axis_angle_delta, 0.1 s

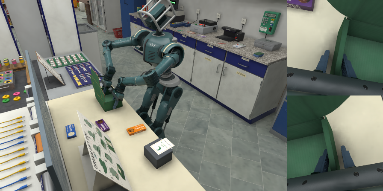R 496 -122 30, 43 -2 -90, -2 -100 1, 31. L 492 102 32, 44 -1 -90, -3 -100 0, 31. Base. Camera 894 1282 906, -41 -73 -54, -87 50 -1

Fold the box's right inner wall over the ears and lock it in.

right position: -2.0 0.1 4.2; rotation: 0.29 -0.88 0.38 1.5; gripper: 3.4
left position: -2.1 0.1 4.4; rotation: -0.35 -0.93 -0.11 0.9; gripper: 3.4
base: 0.0 0.0 0.0
